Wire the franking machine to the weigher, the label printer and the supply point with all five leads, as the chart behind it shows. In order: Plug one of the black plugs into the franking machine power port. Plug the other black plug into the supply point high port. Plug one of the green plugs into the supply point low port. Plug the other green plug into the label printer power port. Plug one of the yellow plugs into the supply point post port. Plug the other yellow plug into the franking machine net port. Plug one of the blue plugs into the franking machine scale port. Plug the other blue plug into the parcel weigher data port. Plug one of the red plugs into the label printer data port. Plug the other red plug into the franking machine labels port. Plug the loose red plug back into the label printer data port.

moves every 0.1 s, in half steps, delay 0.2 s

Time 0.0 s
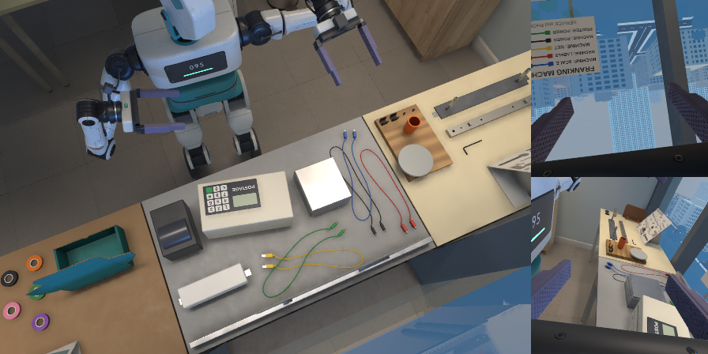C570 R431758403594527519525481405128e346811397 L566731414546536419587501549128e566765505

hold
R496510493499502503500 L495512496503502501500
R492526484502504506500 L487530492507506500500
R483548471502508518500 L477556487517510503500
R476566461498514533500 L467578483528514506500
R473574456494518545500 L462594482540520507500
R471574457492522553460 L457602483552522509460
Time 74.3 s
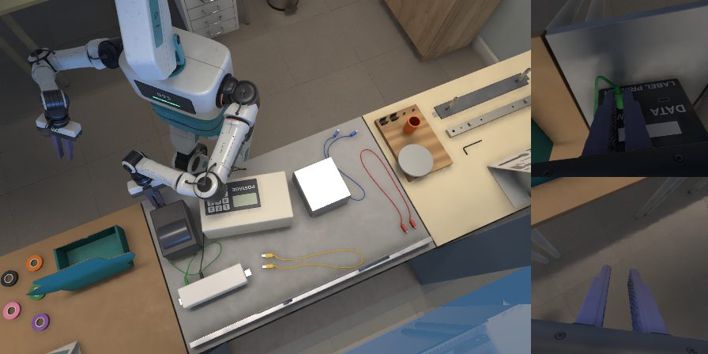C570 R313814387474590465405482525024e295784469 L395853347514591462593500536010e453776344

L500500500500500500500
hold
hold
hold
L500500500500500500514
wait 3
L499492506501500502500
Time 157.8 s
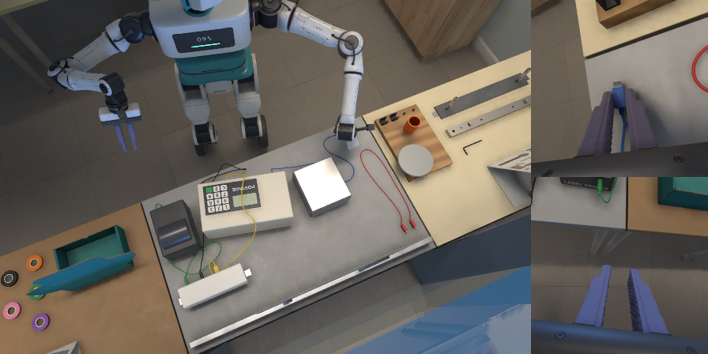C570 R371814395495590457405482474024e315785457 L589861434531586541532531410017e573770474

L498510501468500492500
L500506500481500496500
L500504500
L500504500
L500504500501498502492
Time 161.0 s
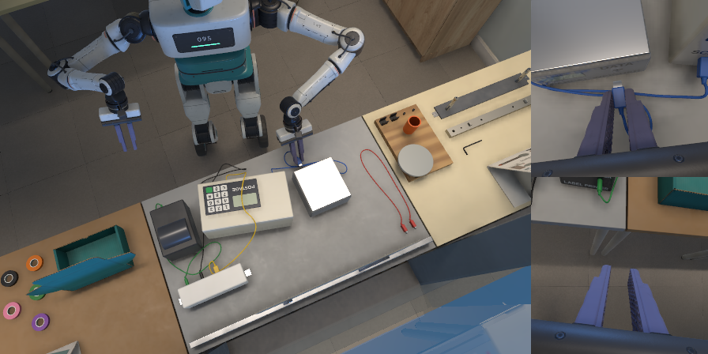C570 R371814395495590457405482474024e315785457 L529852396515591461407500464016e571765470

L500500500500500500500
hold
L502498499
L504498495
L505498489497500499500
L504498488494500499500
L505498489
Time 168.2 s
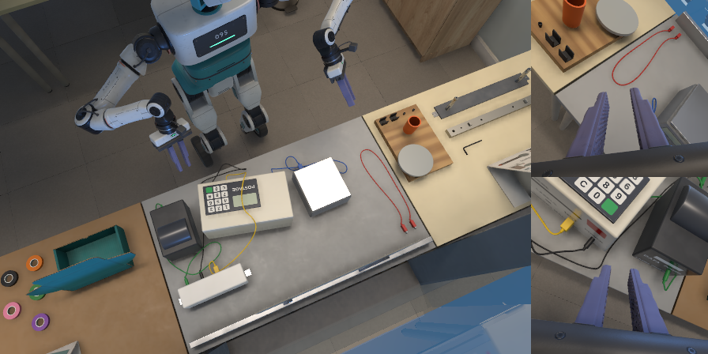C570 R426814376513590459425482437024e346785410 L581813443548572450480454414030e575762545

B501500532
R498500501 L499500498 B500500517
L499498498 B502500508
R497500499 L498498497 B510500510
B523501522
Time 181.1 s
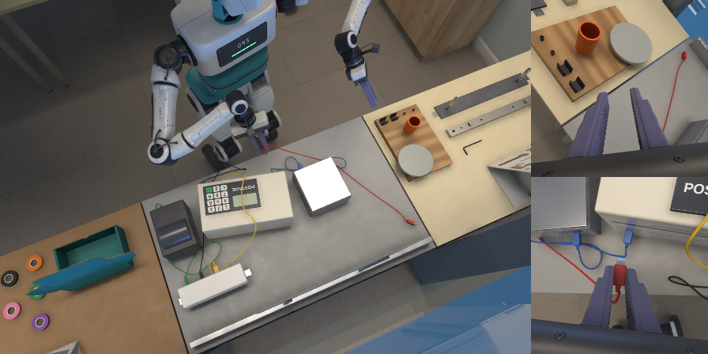C570 R492822396530593478405526481016e408786381 L598813437549572452482454413030e589761541

R502502499 B487500478
R503500501
L503502501
hold
hold
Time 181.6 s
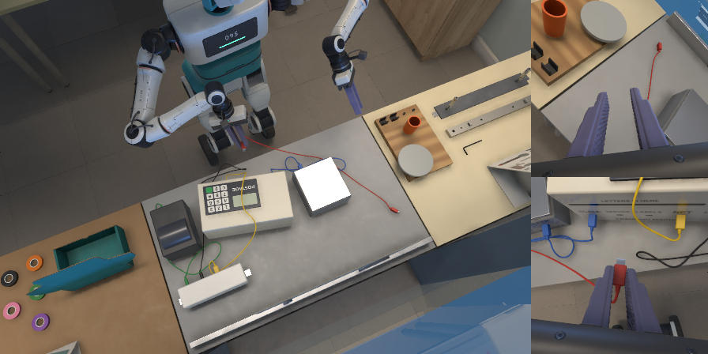C570 R475822401527593475404526491016e390786396 L585812431544572446473454416030e588762535

hold
R500500500
hold
hold
R483504492498498501500
R462510482498496504500
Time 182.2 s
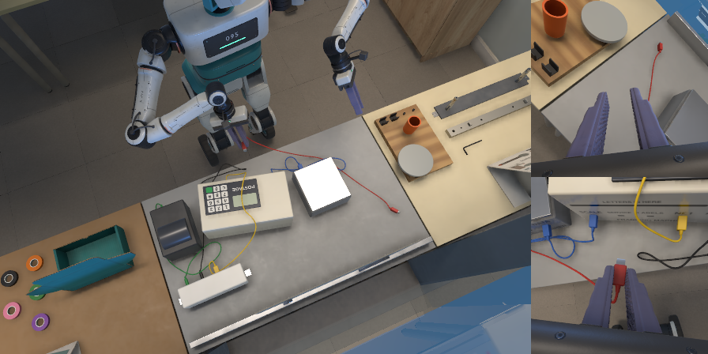C570 R476822401527593475404526491016e391786395 L586813431544572446473454416030e588762535

R440516470496494505500
R422520463493492507500
R408524455492490510500
R400526451493490512500
R399528449493490512500
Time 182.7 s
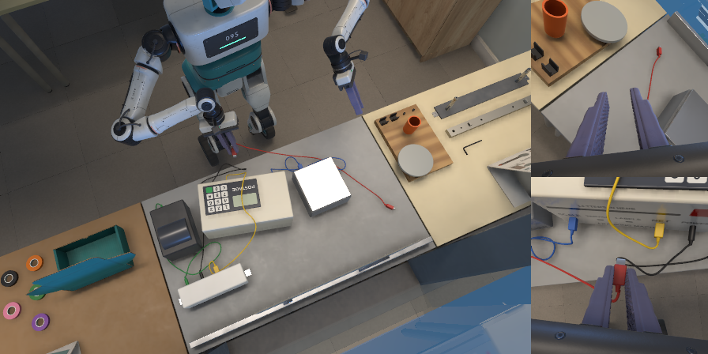C570 R461826394524593472403521485016e371784401 L586813431544572446473454416030e588762535

R398528447491490511500
R399528445489490509500
R402530443491490508500
R406532438491490508500
R410534433491488508500
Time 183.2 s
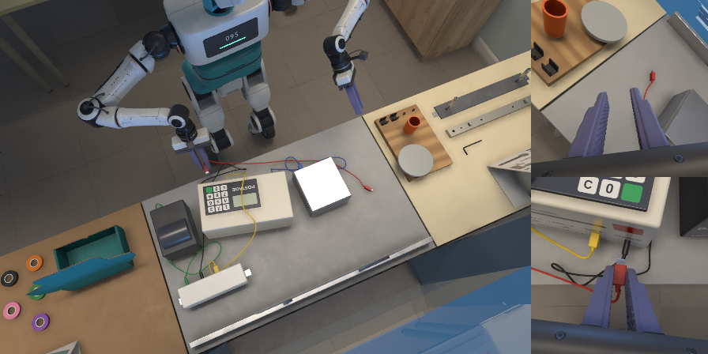C570 R436833381519593468404511475016e350776414 L586813431544572446473454416030e588762535

R415536429491488508500
R420538430492490506500
R440544442493492504500
R459546455495494503500
R480540473497496502500
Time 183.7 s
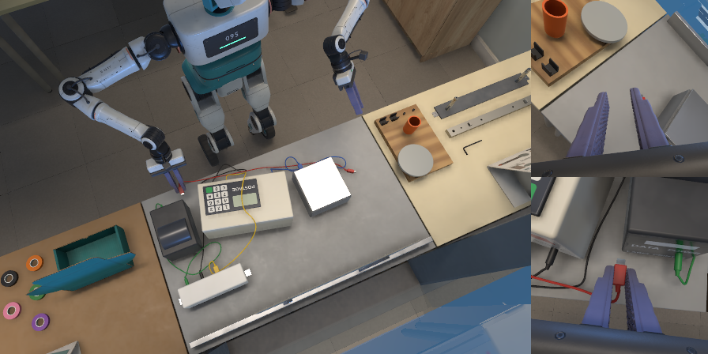C570 R412843362516591463407502465016e339767426 L586813431544572446473454416030e588762535

R492528488
R499514496
hold
hold
R500500500
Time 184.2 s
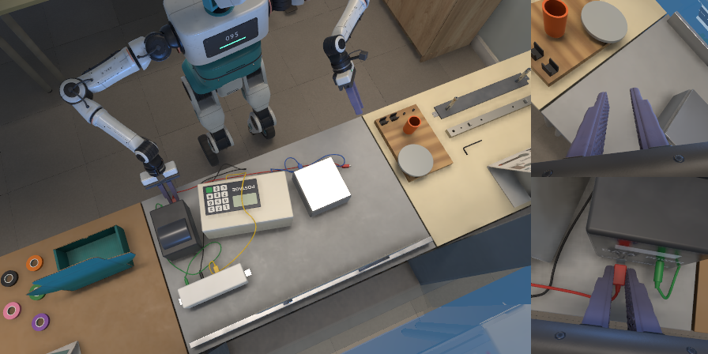C570 R406852355516591461408500461016e339769426 L586813431544572446473454416030e588762535

hold
hold
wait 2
R497486507497500499500
R494470513496500498500
R492452520495500496500
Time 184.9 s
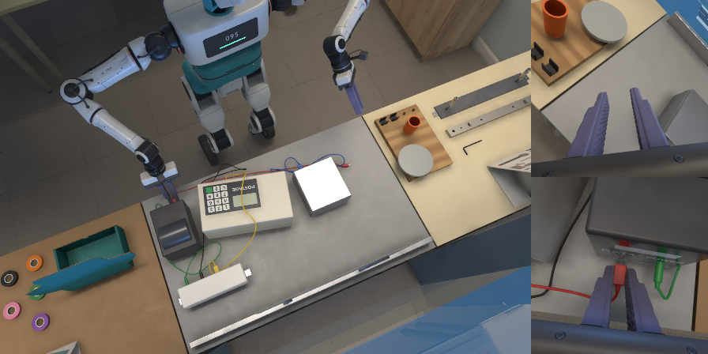C570 R406852355516591461408500462016e339769426 L586813431544572446473454416030e588762535

R490438525493500497500
R487428530492500496500
R486424533492498496500e476452559
R488430529492498496500
R491444523493500497500
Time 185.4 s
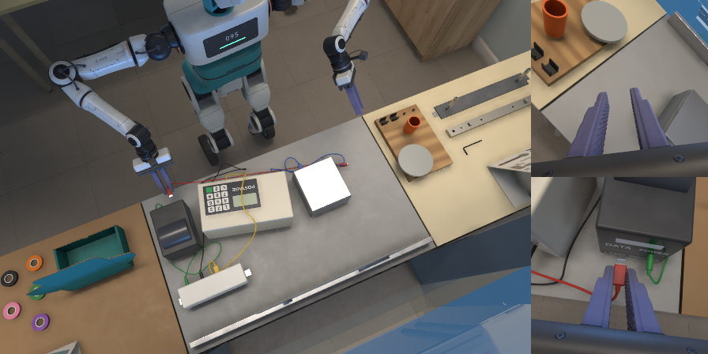C570 R403836362519587455408500462016e334758435 L586813431544572446473454416030e588762535

R493462514
R497476509
R499490506499500498500
hold
hold
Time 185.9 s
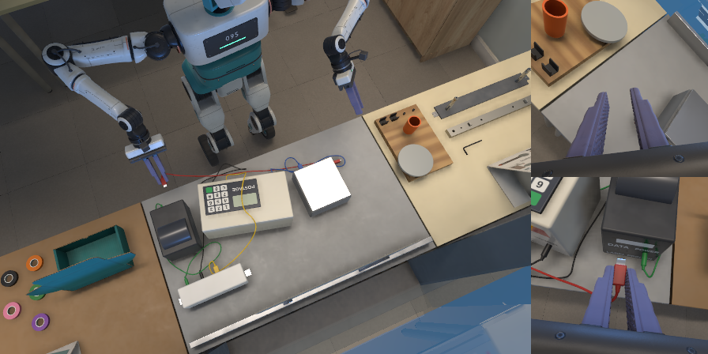C570 R402824367521585451408500461016e331750446 L586813431544572446473454416030e588762535

R499500498
hold
hold
hold
hold
hold
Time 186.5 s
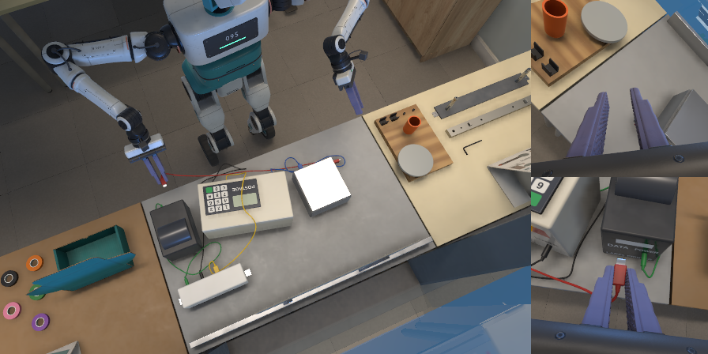C570 R401824367521584451408501461016e331750446 L586813431544572446473454416030e588762535

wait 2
R504514495501500502500
R507530488504500502500
R509548482504502502500
R512560478504502502500
R515572476507500503500
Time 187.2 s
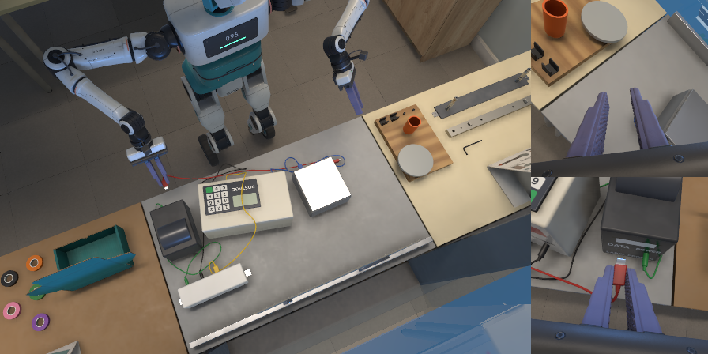C570 R402829365520586452408500461016e331752443 L586813431544572446473454416030e588762535

R517578472508500504500
R514570474505502504500
R511556481504502502500
R508538487
R505522489501500502500
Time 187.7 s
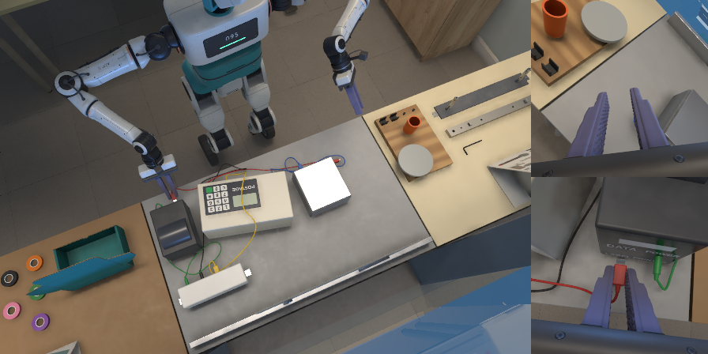C570 R406848358517589457407500463016e336764430 L586813431544572446473454416030e588762535

R501510494
hold
R498500501
hold
R500500500
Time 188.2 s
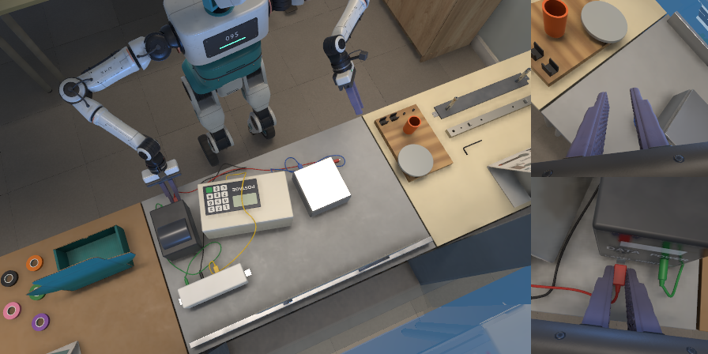C570 R407852357516589458407499463016e339768427 L586813431544572446473454416030e588762535

R502500499
R502500496502500499500
R503500493
R503500491
R505498489
R505498489
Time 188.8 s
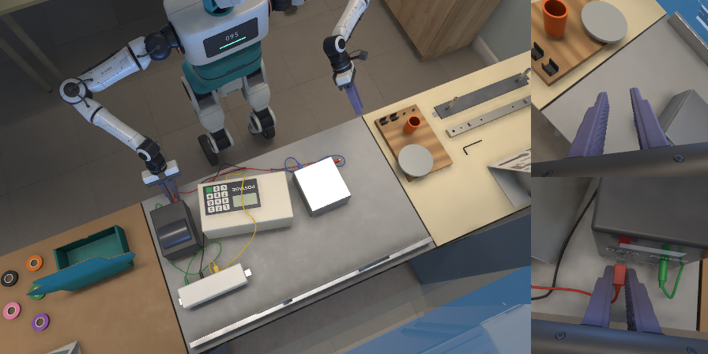C570 R408852356517590459407500463016e339768426 L586813431544572446473454416030e588762535

R505500489
R506502487
R506502484
R507502481
R507502478
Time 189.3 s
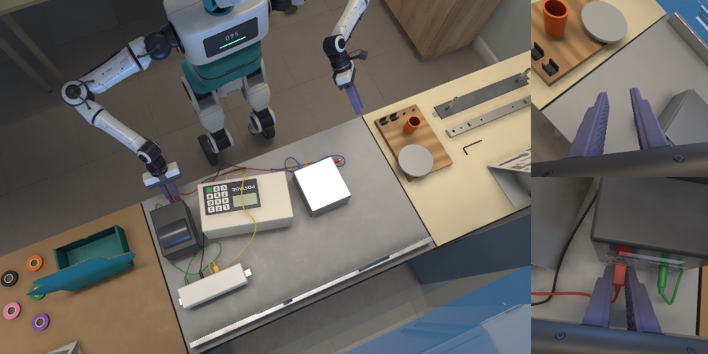C570 R408852354516590459407500463016e340770425 L586813431544572446473454416030e588762535

R510502475
R501502497500500500500
R501502497496500498500
hold
R502502496
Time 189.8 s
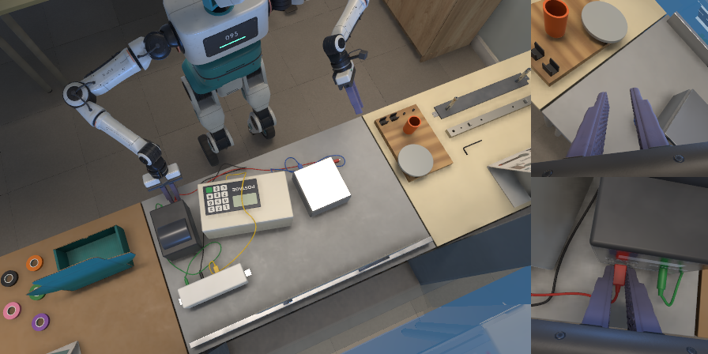C570 R409852353515591461407500462016e341771424 L586813431544572446473454416030e588762535

hold
hold
R503502501496502498500
R499502503
hold
hold
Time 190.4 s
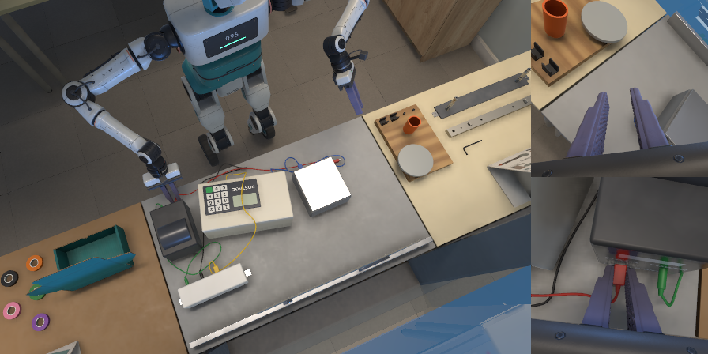C570 R409852354516590459407500463016e340770424 L586813431544572446473454416030e588762535

R499502503
hold
hold
R499504506499498498500
R497504507496498498500
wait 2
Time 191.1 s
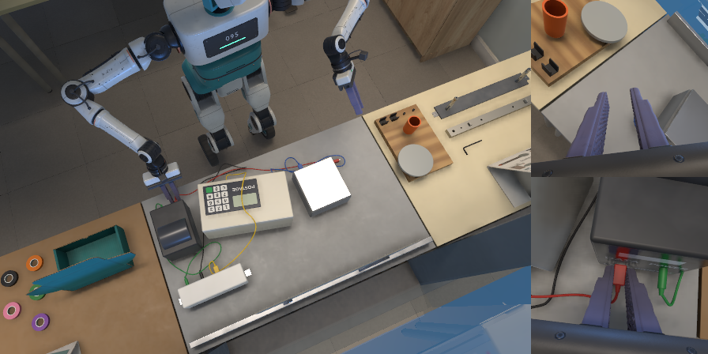C570 R409852354517589457407500463016e339769425 L586813431544572446473454416030e588762535

hold
hold
R502504499500500500500
R501506497
R503506493500500500500
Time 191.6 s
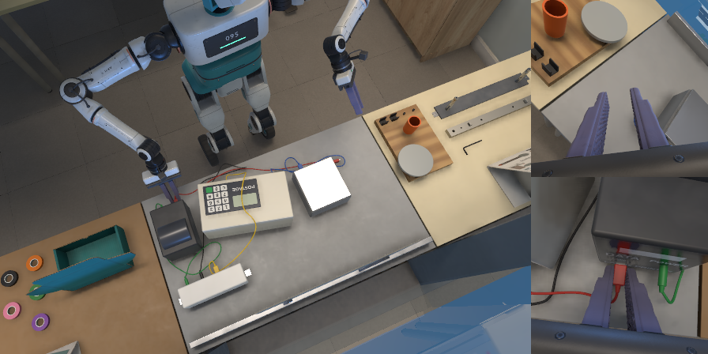C570 R408852355518588456407500463016e339768426 L586813431544572446473454416030e588762535

R504504488
R506504484
R508506483
R508506480
R509506477
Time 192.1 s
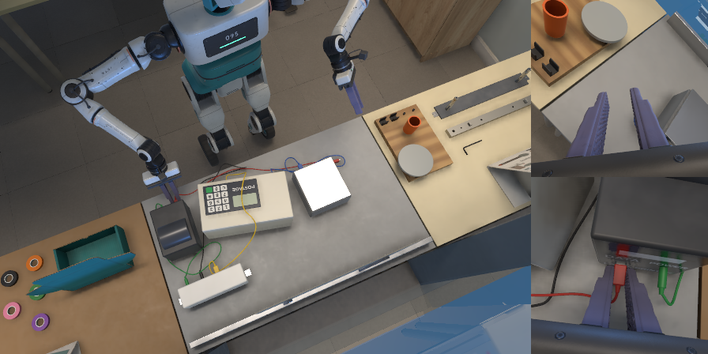C570 R409852354518588456407500463016e339769426 L586813431544572446473454416030e588762535

R510506475
R501502497500500500500
R501504497497500499500
hold
hold
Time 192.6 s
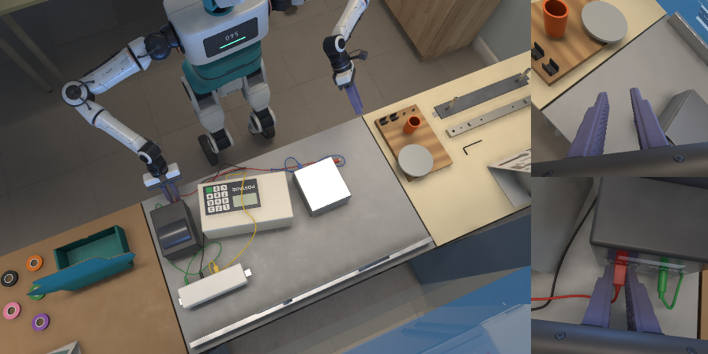C570 R409852353517588456407500463016e340770425 L586813431544572446473454416030e588762535

hold
hold
R500504500499500498500
R498504504
hold
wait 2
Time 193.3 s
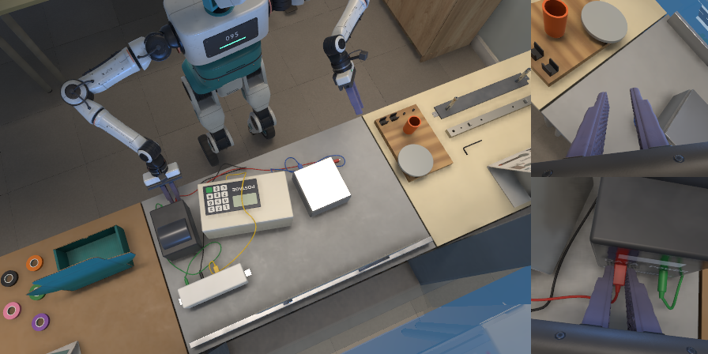C570 R409852353518587454407500463016e339769426 L586813431544572446473454416030e588762535

R500500500500500500500
hold
hold
hold
R498500501500500500514
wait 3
R502494503501500502500
R503480515504498502500
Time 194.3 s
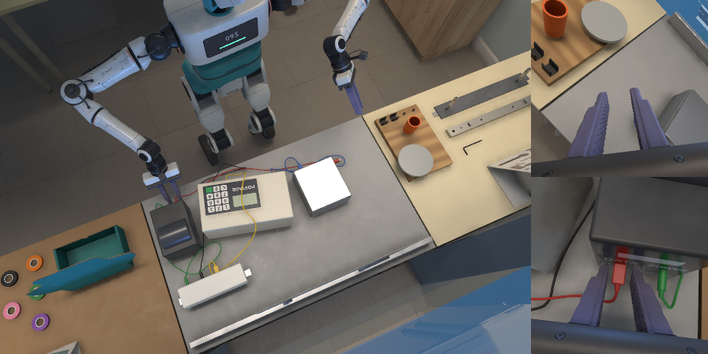C570 R409853353519587454407500463030e339769426 L586813431544572446473454416030e588762535

R512468533502492503500
R529460548502486506500
R554458560506478508500
R576462567507472510500
R589466569507468510490
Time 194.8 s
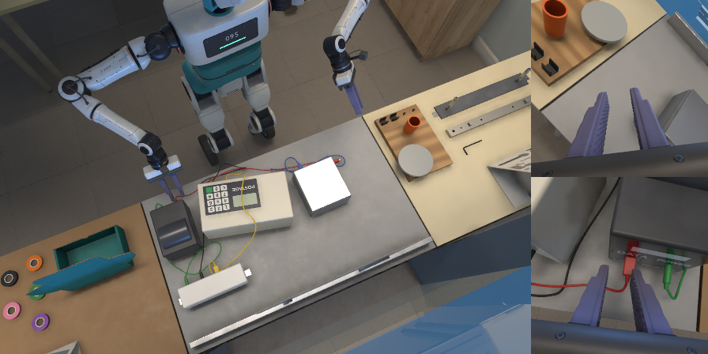C570 R412846360518588457409498458030e338767427 L586813431544572446473454416030e588762535

R595470564507464510500
R601470555506462508500
R607474546505462504500
R611478541504464502500e584538435
R614482538504462502500
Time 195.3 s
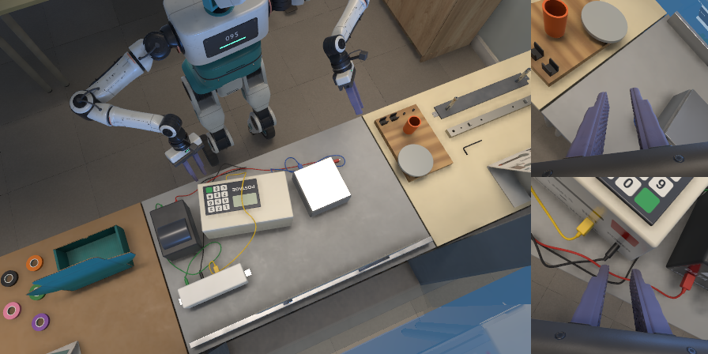C570 R436837377522592468427493432020e348776416 L586813431544572446473454416030e588762535

R616490534504460499500
R615506529505460497500
R611526527506460494500
R603548525504460492500
R586564522503464491500
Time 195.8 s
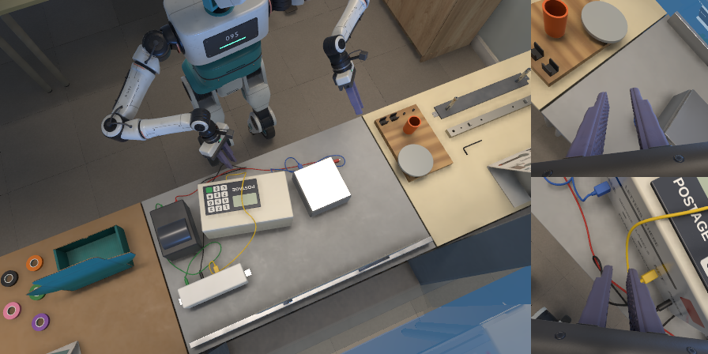C570 R467834387530593481457496410020e373786401 L586813431544572446473454416030e588762535

R563568516502472492500
R540560510501482494500
R519544504
R506530501501498497500
R500514500
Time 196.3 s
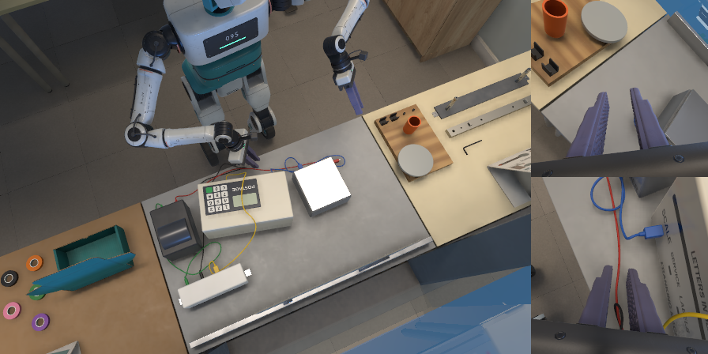C570 R488849393539592495485501401020e387796400 L586813431544572446473454416030e588762535

hold
hold
R504514495497500499500
R509530492
R508536494
